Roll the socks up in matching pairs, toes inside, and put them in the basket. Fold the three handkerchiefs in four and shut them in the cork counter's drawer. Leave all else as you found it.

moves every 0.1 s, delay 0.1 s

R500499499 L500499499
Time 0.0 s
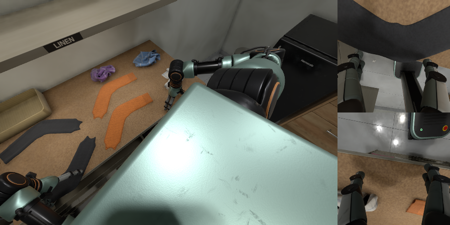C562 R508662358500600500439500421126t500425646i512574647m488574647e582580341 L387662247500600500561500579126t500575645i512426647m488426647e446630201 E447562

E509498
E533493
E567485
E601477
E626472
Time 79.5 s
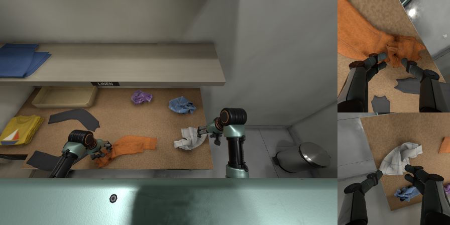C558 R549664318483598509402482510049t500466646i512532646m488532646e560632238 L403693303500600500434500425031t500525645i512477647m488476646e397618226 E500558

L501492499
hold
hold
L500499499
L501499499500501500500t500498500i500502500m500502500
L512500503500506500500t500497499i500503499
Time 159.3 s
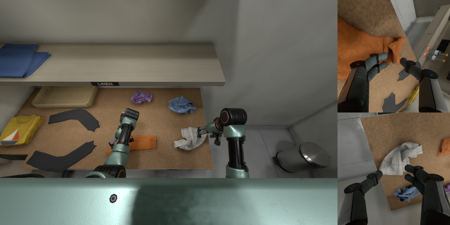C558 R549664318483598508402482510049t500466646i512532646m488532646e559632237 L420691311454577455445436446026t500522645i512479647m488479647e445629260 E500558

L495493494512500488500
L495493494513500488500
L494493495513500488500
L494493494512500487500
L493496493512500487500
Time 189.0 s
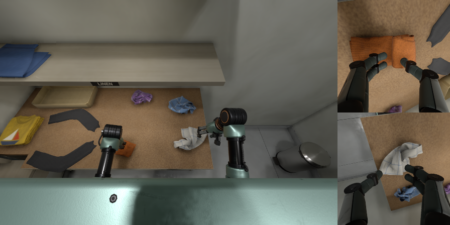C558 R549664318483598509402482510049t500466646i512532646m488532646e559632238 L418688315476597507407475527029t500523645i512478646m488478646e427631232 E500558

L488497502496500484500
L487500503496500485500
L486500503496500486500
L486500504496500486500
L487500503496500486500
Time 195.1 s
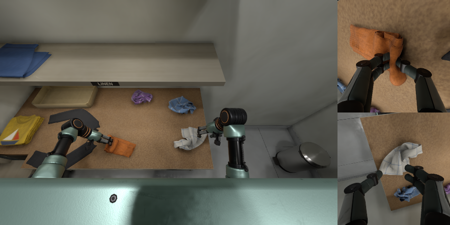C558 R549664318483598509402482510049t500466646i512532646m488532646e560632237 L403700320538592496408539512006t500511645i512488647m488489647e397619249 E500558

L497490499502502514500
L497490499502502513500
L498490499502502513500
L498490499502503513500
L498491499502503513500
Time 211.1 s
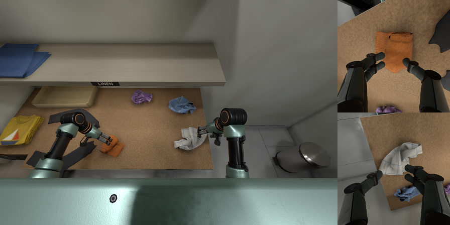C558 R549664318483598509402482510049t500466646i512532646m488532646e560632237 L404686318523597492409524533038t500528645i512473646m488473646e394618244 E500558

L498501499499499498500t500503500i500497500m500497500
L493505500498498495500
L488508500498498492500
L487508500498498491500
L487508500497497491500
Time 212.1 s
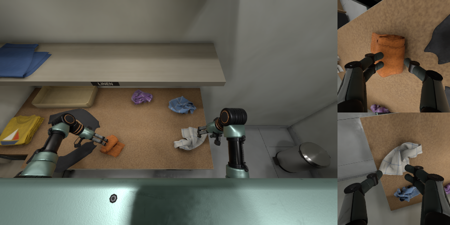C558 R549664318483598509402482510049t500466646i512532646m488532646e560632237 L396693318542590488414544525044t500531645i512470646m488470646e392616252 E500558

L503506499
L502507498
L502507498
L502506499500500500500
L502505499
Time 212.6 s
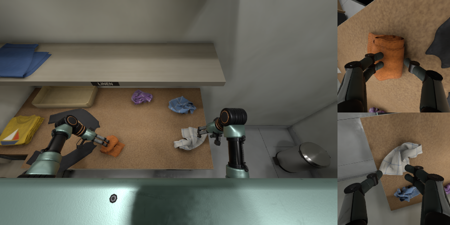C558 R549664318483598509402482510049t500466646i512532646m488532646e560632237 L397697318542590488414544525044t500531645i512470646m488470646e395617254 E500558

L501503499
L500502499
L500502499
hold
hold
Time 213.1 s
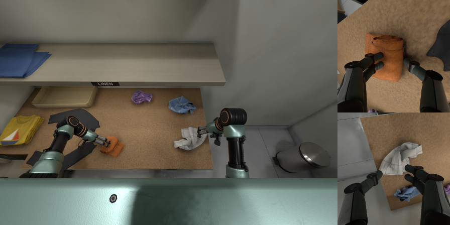C558 R549664318483598509402482510049t500466646i512532646m488532646e560632237 L397699318542590488414544525044t500531645i512470646m488470646e395618254 E500558

hold
L501500499t500495500i500505500m500505500
L502501499
Lt500495500
L502500499t500495500i500505500m500505500
L502500499t500495500m500505500
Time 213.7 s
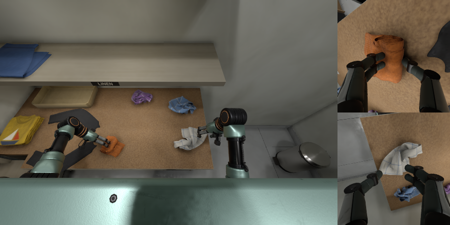C558 R549664318483598509402482510049t500466646i512532646m488532646e560632237 L398700318542590488414544525035t500526645i512474646m488474647e396618254 E500558

L502500498t500495500i500505500m500505500
L502500498t500495500i500505500m500505500
L502501499t500495500i500505500m500505500
L502501499t500495500i500505500m500506500
L502501499t500495500i500506500m500506500
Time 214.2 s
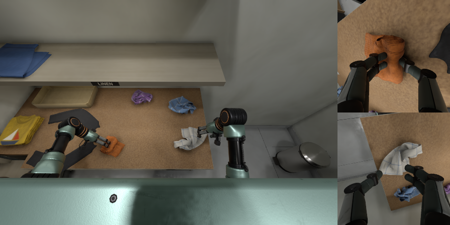C558 R549664318483598509402482510049t500466646i512532646m488532646e560632238 L398700318542590488414544525023t500519646i512478647m488479647e396618254 E500558

L502501499t500495500m500507500
L502502499t500494500i500507499m500507499
L502502498t500494500i500507499m500508499
L502502498t500494499i500503499m500504498
Lt500494498i500506498m500508497
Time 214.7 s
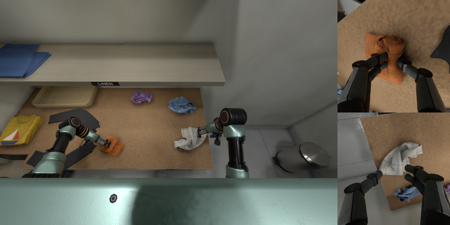C558 R549664318483598509402482510049t500466646i512532646m488532646e560632238 L399700318542590488414544525016t500513646i512480648m488481648e396618254 E500558

L501502499t500485493i500514495m500516494
Lt500477488i500522492m500523491
Lt500476486i500523491m500524490
Lt500477487
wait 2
L499499500502501506500
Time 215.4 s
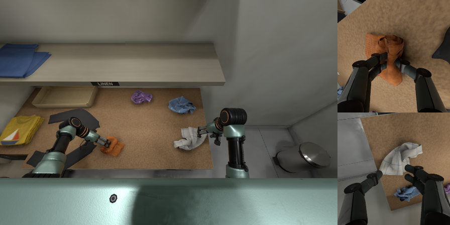C558 R549664318483598509402482510049t500466646i512532646m488532646e559632238 L399700318542590488414544525010t500510644i512482647m488483647e396618254 E500558

L498495500504502512500
L498493500505502516500
L498493501505502516500
L498493501505502516500t500478488
L498492501505503515500
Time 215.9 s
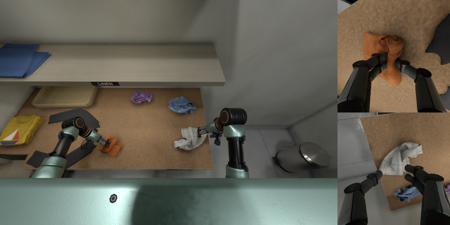C558 R549664318483598509402482510049t500466646i512532646m488532646e560632238 L398698318522597493408523531010t500510644i512482647m488483647e397620246 E500558

L498492500506503515500
L499492500506502515500
L501494500506501516500
L502495499505500516500
L503496499505500516500
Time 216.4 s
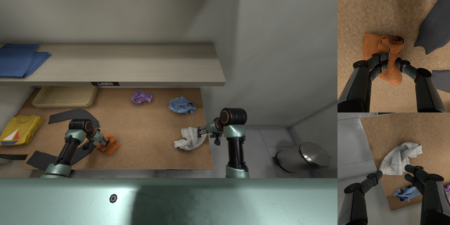C558 R549664318483598509402482510049t500466646i512532646m488532646e560632238 L397695319494600503406494535010t500511645i512483647m488484647e403623238 E500558

L503497499506500516500
L503497498506500516500
L503497498506500516500
L503497499506500516500
L503497499506500517500
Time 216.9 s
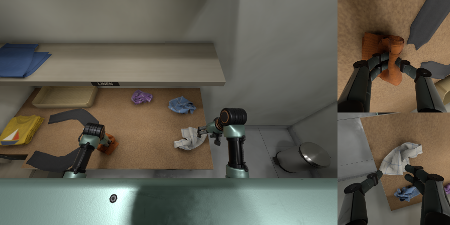C558 R549664318483598509402482510049t500466646i512532646m488532646e560632238 L397693319467594512412465533010t500511645i512484646m488485647e416628232 E500558

L503496499506500517500
L503497498506500516500
L504499498505500514500
L505501497504500512500
L506501497504500510500
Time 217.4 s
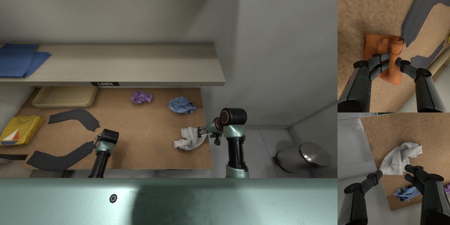C558 R549664318483598509402482510049t500466646i512532646m488532646e559632238 L398692319443580521425440528009t500511645i512484646m488485646e432631228 E500558

L506501497504500510500
L506501497504500510500
L506502497504500510500
L506502497504500510500
L506501497504500509500
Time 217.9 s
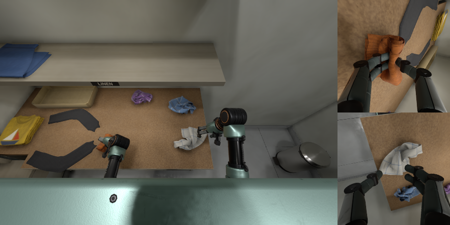C558 R549664318483598509402482510049t500466646i512532646m488532646e559632238 L401693318432568525436427524009t500511645i512485646m488485646e440631227 E500558

L506501497503500506500
L506501497501500503500
L506501497
L506501497500500501500
L506502496501500501500
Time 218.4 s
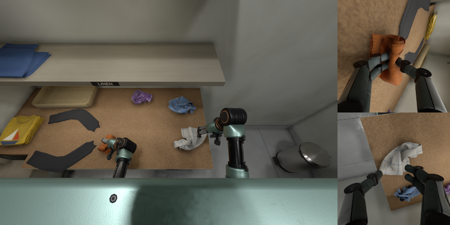C558 R549664318483598509402482510049t500466646i512532646m488532646e559632238 L404694317426561528443421521009t500511645i512485646m488485646e447630226 E500558

L506502496
L506501497501500501500
L507501497
L507501497500500501500
L506501497500500501500
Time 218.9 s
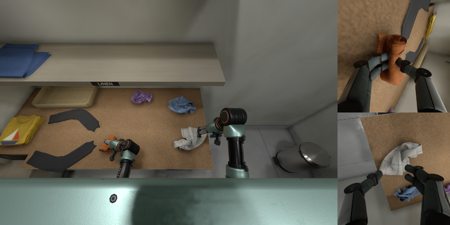C558 R549664318483598509402482510049t500466646i512532646m488532646e559632238 L407695316425559528444420520009t500511645i512485646m488485646e450630226 E500558

L503500498
hold
hold
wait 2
L499500499
hold
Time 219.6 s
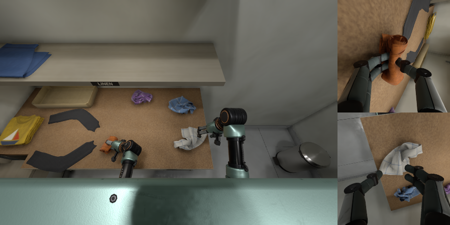C558 R549664318483598509402482510049t500466646i512532646m488532646e559632238 L409695315424559528445419521009t500511645i512485646m488485646e451630226 E500558

hold
L500499499
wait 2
R504494500503500498500 L499490500500502500500
R508489501507501497500 L498481502500503499500
R509487502508501496500 L497477503500504498500
R509487502508501496500 L496477502499504499500
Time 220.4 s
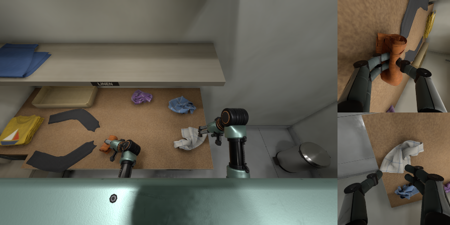C558 R551662318485598513402484510049t500466646i512532646m488532646e560632236 L408692316425560530445420522009t500511645i512485646m488485646e451629223 E500558

R509487502508501496500 L496477503499504499500
R510487503509501496500 L496477504500505499500
R511486506510501496500 L496478510500509499500
R514485508511502496500 L496479516499513499500
R515484509512502496500 L495480519499515499500
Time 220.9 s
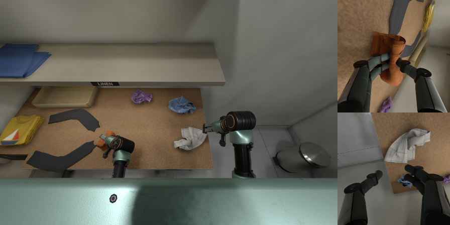C558 R557654322493595530401490509049t500466646i512532646m488532646e565631231 L406679320432562538446422530009t500511645i512485646m488485646e447629220 E500558

R516484510512501496500 L495480520500516499500
R515484510512501496500 L495479520500516499500
R514485509511501497500 L496480518499515499500
R509490505508500498500 L497487512499510500500
hold
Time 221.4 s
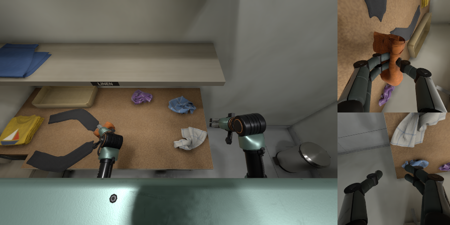C558 R565646327500587549401494510049t500466646i512532646m488532646e577629228 L404670331445564554454423545009t500511645i512485646m488485646e434629220 E500558

hold
R500499500 L500499499
hold
R500500499
R500502499e498504500 Le499503500
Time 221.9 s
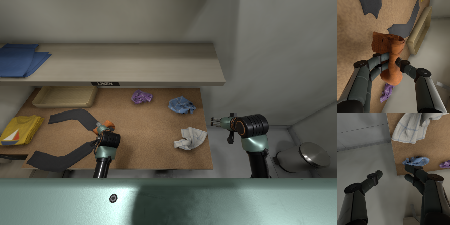C558 R565646328500586550401495510049t500466646i512532646m488532646e578629227 L404669331446564554455423546009t500511645i512485646m488485646e434629220 E500558

R500506499e498507501 L500498499e498506499
R500509499e499511501 Le498510500
R500511499e500513500 Le498513500
R500514499e500515500 Le498516501
R500515499e500517500 Le498517500
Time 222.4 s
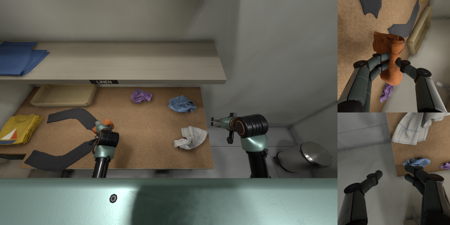C558 R565646328500587550401495510049t500466646i512532646m488532646e577629227 L404664331446564554455423546009t500511645i512485646m488485646e433630220 E500558

R500518499e500519500 Le497519501
R500517499e497512497 Le498513501
R500518498e499517498 Le498516502
R500521498e500523500 Le497524503
R500520499e502529504 Le495529505
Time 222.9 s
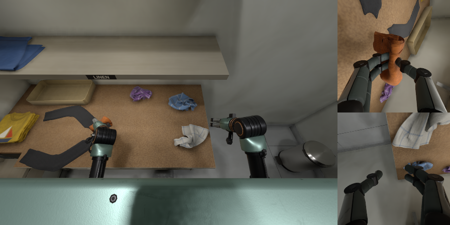C558 R565648328500587550401495510049t500466646i512532646m488532646e577630226 L404656331446564554455423546009t500511645i512485646m488485646e433631221 E500558

Re500513501 Le498513503
R500511499e503523504 Le496524505
Re501514501 Le498514503
R500511499e503523504 Le495524506
Re503520504 Le496520505
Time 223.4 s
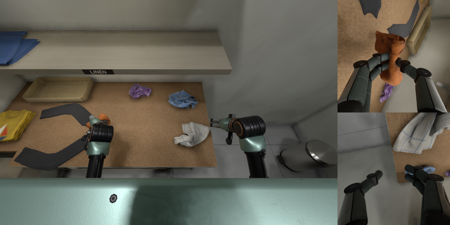C558 R565649328500587550401495510049t500466646i512532646m488532646e577629226 L404650331446564554455423546009t500511645i512485646m488485646e432630222 E500558

Re503514504 Le497515504
Re503514504 Le497515504
Re503515505 Le497516504
Re503515505 Le497516504
Re503515505 Le497516504
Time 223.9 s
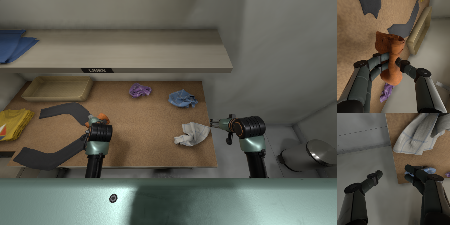C558 R565650328500587550401495510049t500466646i512532646m488532646e576629226 L404649331446564554455423546009t500511645i512485646m488485646e432630222 E500558

Re504515505 Le496516504
Re504515505 Le496516504
Re504515505 Le496516504
Re504515505 Le496516504
Re504515505 Le496516504
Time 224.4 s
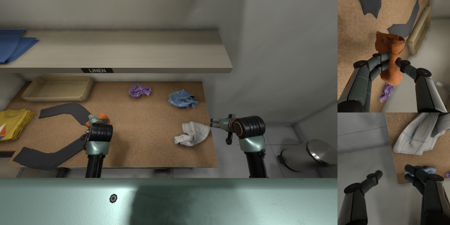C558 R565650328500587550401495510049t500466646i512532646m488532646e576629226 L404649331446564554455423546009t500511645i512485646m488485646e432630222 E500558

Re504515505 Le496516504
Re504515505 Le496516504
Re504515505 Le496516504
Re504515505 Le496516504
Re504515505 Le496516504
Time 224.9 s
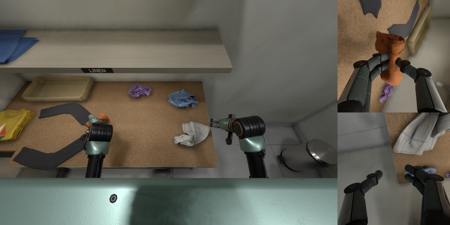C558 R565650328500587550401495510049t500466646i512532646m488532646e576629226 L404649331446564554455423546009t500511645i512485646m488485646e432630222 E500558

Re504515505 Le496516504
R500499499500500500500
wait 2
B500505500
B501512500
B501522500
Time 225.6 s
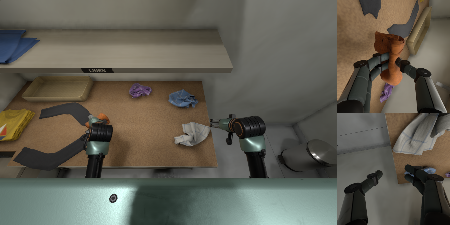C558 R565650328500587549401494510049t500466646i512532646m488532646e576629226 L404649331446564554455423546009t500511645i512485646m488485646e432630222 E500558

B502530500
B502538500
B502545499
B502552499
B503557499
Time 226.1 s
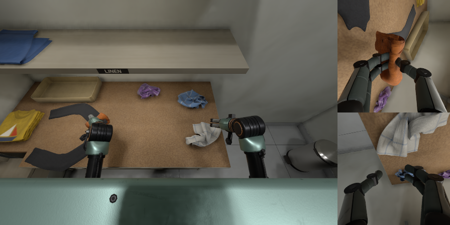C558 R565650328500587549401495510049t500466646i512532646m488532646e578629226 L404649331446564554455423546009t500511645i512485646m488485646e434630222 E500558

B504561500
B504565500
B504570500
B504573499
B504573499
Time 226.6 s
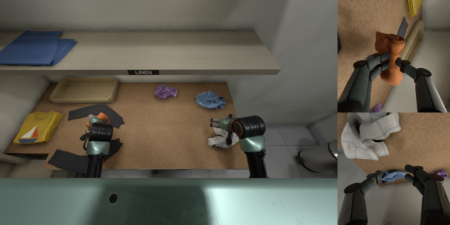C558 R565650328500587549401495510049t500466646i512532646m488532646e580629226 L404649331446564554455423546009t500511645i512485646m488485646e435630222 E500558

B503572499
B503572500
B504571500
B504567499
B504565499
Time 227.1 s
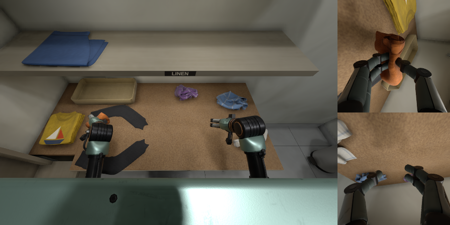C558 R565650328500587549401495510049t500466646i512532646m488532646e576629226 L404649331446564554455423546009t500511645i512485646m488485646e432630222 E500558

B503558499
B503552500
B502546500
B502538500
B501530500
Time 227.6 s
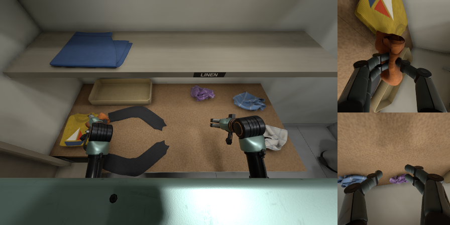C558 R566650328500587549401495510049t500466646i512532646m488532646e579629226 L405650331446564554455423546009t500511645i512485646m488485646e435630222 E500558

B501522500
B501514500
B501506500
hold
hold
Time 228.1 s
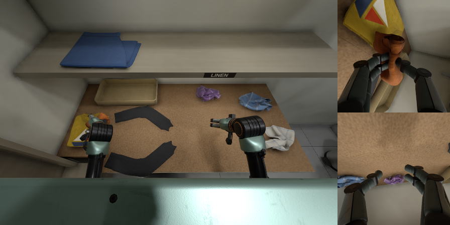C558 R566650328500587549401495510049t500466646i512532646m488532646e577629226 L405649331446564554455423546009t500511645i512485646m488485646e433630222 E500558

hold
hold
hold
hold
hold
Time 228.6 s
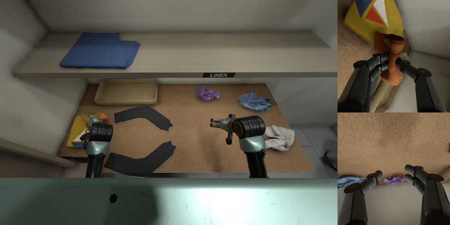C558 R565650328500587549401495510049t500466646i512532646m488532646e577629226 L404649331446564554455423546009t500511645i512485646m488485646e432630222 E500558

hold
E503499
E520495
E548487
E574480
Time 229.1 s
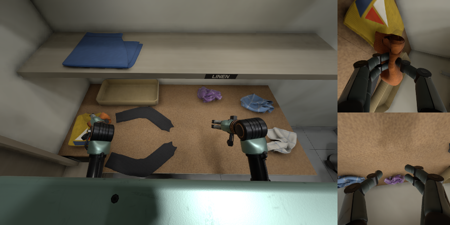C557 R569650325502587549401495513049t500466646i512532646m488532646e576629223 L408649335448564556457423547009t500511645i512485646m488485646e432630225 E502557

E582478
E566482
hold
hold
hold
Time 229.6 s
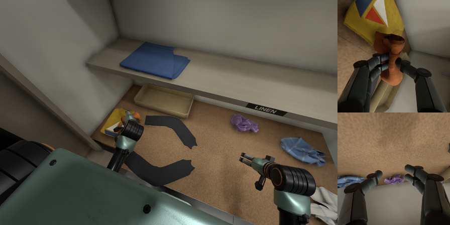C552 R594651296518587546411495545049t500466646i512532646m488532646e567630197 L446651358470564570475423559009t500511645i512485646m488485646e432631246 E522552

hold
hold
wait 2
L505499513502500501500
L511498528504499502500
L515498535504498502500
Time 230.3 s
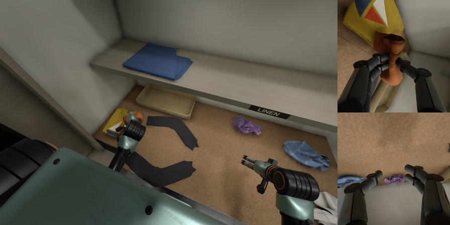C552 R595651295519587546411495546049t500466646i512532646m488532646e567630197 L447651360470563571476423559009t500511645i512485646m488485646e433632248 E522552

L516498535504498502500
L514498534505499502500
L513498533505499502500
L513498532504499502500
L514498534504499502500
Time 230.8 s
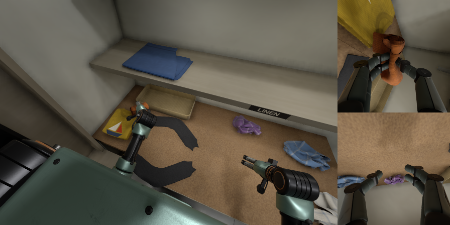C552 R595651295519587546411495546049t500466646i512532646m488532646e567630196 L455650378465556575477417551009t500511645i512485646m488485646e446634262 E522552

L514498534505499502500
L513498531505499501500
L508498519
L503498506
hold
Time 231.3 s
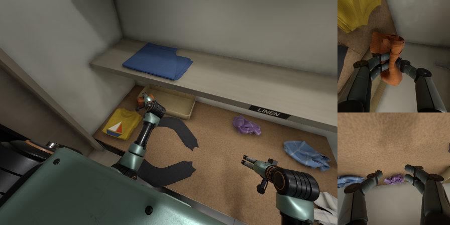C552 R595651295519587546411495546049t500466646i512532646m488532646e567630196 L461650394462550578478414545009t500511645i512485646m488485646e454632276 E522552

hold
hold
hold
L499499500
R499502499
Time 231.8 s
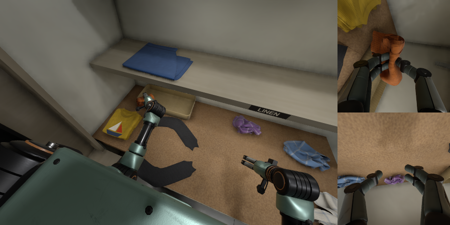C552 R595651295519587546411495546049t500466646i512532646m488532646e567630196 L462650395462550578478414545009t500511645i512485646m488485646e454632276 E522552

R499506499e500508501 L499498499e502507502
R499511499e501513501 Le502513502
R500514499e502517501 Le503516503
R500516500e501518501 Le503516504
R500517499e500519501 Le503518504
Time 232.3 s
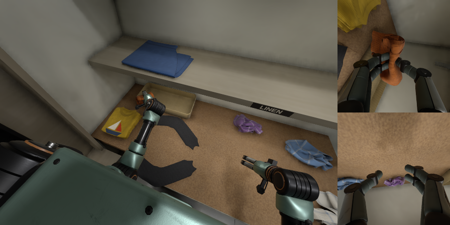C552 R595652295519587546411495546049t500466646i512532646m488532646e567631196 L462644395462550578478414545009t500511645i512485646m488485646e454632277 E522552

R499518499e500520501 Le504518505
R499517499e500519501 Le504517505
R499515499e500517501 Le503515505
R500512499e501513501 L500499499e503512504
R500509499e501509500 L500500499e502508502
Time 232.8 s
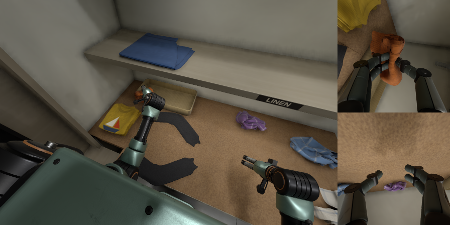C552 R594651295519587546411495546049t500466646i512532646m488532646e567631196 L462634395462550578478414545009t500511645i512485646m488485646e456631279 E522552

Re500504501 Le501504501
hold
hold
hold
L508500513501499501500
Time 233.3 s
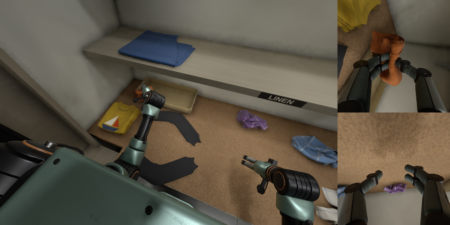C552 R595651295519587546411495546049t500466646i512532646m488532646e567630196 L462633395462550578478414545009t500511645i512485646m488485646e456631280 E522552

L517501528
L521500535500499500500
R500500500 L521500534500499500500
L521500533500499500500
L521500533500499500500
